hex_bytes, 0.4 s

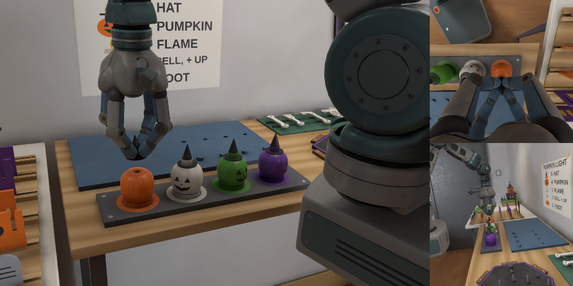R -120 261 607, 0 100 0, -92 0 38, 12, tips 0 -15 156, 16 0 156, 0 16 157, -16 0 156. Camera 377, 2 38 92, 100 -4 0

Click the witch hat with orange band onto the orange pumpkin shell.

8007FC918800800800FFF8008008008007F37FE8008008008007F37FD
